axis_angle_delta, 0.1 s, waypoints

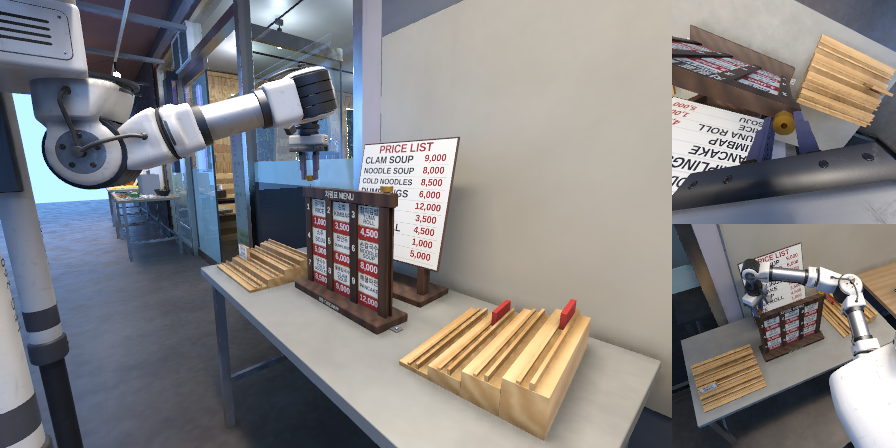R 760 206 359, 2 1 -100, -56 83 0, 28. Base. Camera 231 -630 391, 59 79 -18, 80 -60 -1

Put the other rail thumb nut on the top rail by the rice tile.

position: 0.0 -0.1 -0.8; rotation: -0.40 0.09 -0.91 0.7; gripper: 0.0
base: 0.0 0.0 0.0
